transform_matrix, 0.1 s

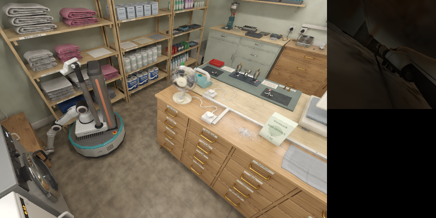R 821 153 -32, 61 30 -73, 65 33 68, 0, tips 91 136 114, 33 114 149, 7 119 157, -19 111 150, -45 98 130. Base. Camera -312 1428 1662, -27 -69 -66, -94 35 2
matrix: -0.447 0.654 0.611 0.821 0.894 0.332 0.299 0.153 -0.007 0.680 -0.733 -0.032; gripper: 0.000; thumb: 0.091 0.136 0.114; index: 0.033 0.114 0.149; middle: 0.007 0.119 0.157; ring: -0.019 0.111 0.150; little: -0.045 0.098 0.130
base: 0.000 0.000 0.000

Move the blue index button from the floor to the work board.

matrix: -0.445 0.659 0.606 0.815 0.896 0.329 0.299 0.149 -0.003 0.676 -0.737 -0.034; thumb: 0.091 0.135 0.115; index: 0.032 0.114 0.149; middle: 0.007 0.116 0.157; ring: -0.018 0.109 0.150; little: -0.045 0.097 0.130
